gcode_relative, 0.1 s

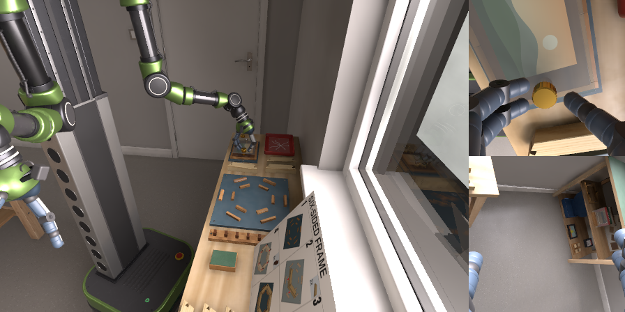R 347 -473 347, 53 -50 -68, 8 -77 63, 126, tips 0 -75 146, 12 74 147, -12 74 147. L 395 451 61, 0 -2 -100, 100 -9 0, 33, tips 0 26 145, 12 -25 147, -12 -25 147. Base. Camera 806 -595 722, -34 77 -53, 91 41 0

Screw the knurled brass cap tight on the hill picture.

T2 G91 G1 X0.0 Y0.0 Z0.0 A0.0 B0.0 C0.0 S30.5
T2 M100 (thumb) 0.0 -2.5 0.1
T2 M100 (index) 0.0 2.6 -0.1
T2 M100 (middle) 0.0 3.1 -0.3
